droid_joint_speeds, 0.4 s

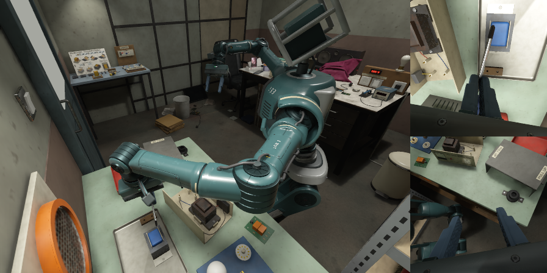R joints 124 49 -104 112 -45 61 145, 398 -73 328, 0 62 -79, 100 1 1, 54. L joints 113 78 -114 82 -76 89 133, 427 499 165, -1 -16 -99, 77 63 -11, 5. Torso joints 374. Base. Camera 126 797 662, 29 -78 -56, -94 -33 -3

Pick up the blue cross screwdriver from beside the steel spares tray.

[-0.02, -0.03, 0.05, -0.04, 0.07, -0.04, 0.01, 0.48, -0.11, -0.03, 0.20, 0.63, 0.32, -0.21, 0.20, 1.00, 0.000, 0.000, 0.000, 0.000]
